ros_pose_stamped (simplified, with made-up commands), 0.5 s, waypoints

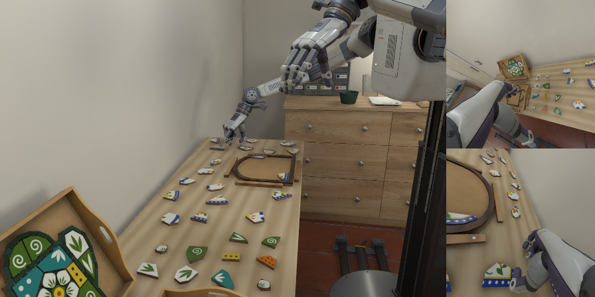R 570 -385 826, -1 0 -100, 81 58 -1, 27, tips 16 17 107, 16 77 108, 6 43 74, -10 40 65, -21 39 58. L 459 337 1203, 0 0 -100, -92 -39 0, 96, tips 15 12 123, 21 -106 124, 4 -106 125, -13 -107 122, -28 -104 102. Base. Camera 668 1122 1338, -3 -94 -33, -100 4 -3
right_pose: {position: {x: 0.5702, y: -0.3847, z: 0.8255}, orientation: {x: -0.458, y: -0.889, z: 0.003, w: 0.005}}
right_gripper: {position: 0.0274}
right_thumb: {thumb_x: 0.0164, thumb_y: 0.0175, thumb_z: 0.1070}
right_index: {index_x: 0.0161, index_y: 0.0766, index_z: 0.1077}
right_middle: {middle_x: 0.0064, middle_y: 0.0433, middle_z: 0.0738}
right_ring: {ring_x: -0.0100, ring_y: 0.0404, ring_z: 0.0655}
right_little: {little_x: -0.0211, little_y: 0.0386, little_z: 0.0581}
left_pose: {position: {x: 0.4590, y: 0.3373, z: 1.2032}, orientation: {x: -0.833, y: 0.553, z: 0.000, w: 0.001}}
left_gripper: {position: 0.0960}
left_thumb: {thumb_x: 0.0151, thumb_y: 0.0120, thumb_z: 0.1231}
left_index: {index_x: 0.0211, index_y: -0.1057, index_z: 0.1242}
left_middle: {middle_x: 0.0040, middle_y: -0.1062, middle_z: 0.1253}
left_ring: {ring_x: -0.0125, ring_y: -0.1069, ring_z: 0.1216}
left_little: {little_x: -0.0281, little_y: -0.1044, little_z: 0.1022}
base: {forward: 0.0000, left: 0.0000, turn_left: 0.000}

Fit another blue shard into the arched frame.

right_pose: {position: {x: 0.6473, y: -0.4989, z: 0.8212}, orientation: {x: -0.730, y: -0.683, z: 0.000, w: 0.001}}
right_gripper: {position: 0.0279}
right_thumb: {thumb_x: 0.0163, thumb_y: 0.0174, thumb_z: 0.1070}
right_index: {index_x: 0.0155, index_y: 0.0768, index_z: 0.1078}
right_middle: {middle_x: 0.0065, middle_y: 0.0441, middle_z: 0.0730}
right_ring: {ring_x: -0.0100, ring_y: 0.0404, ring_z: 0.0652}
right_little: {little_x: -0.0211, little_y: 0.0386, little_z: 0.0591}
left_pose: {position: {x: 0.4594, y: 0.3373, z: 1.2031}, orientation: {x: -0.833, y: 0.553, z: 0.000, w: 0.001}}
